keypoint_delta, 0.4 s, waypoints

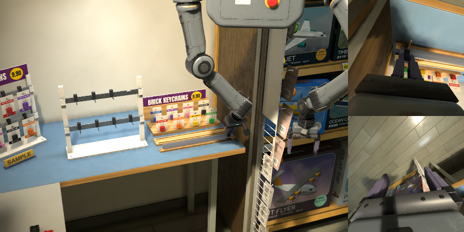R 524 892 1489, 0 100 0, -99 0 17, 94. L 258 949 1787, -18 82 55, -95 0 -32, 15. Base. Camera 992, -1 44 90, 100 1 0

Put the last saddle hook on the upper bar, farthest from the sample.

L496471500515499504487499495 B500500500
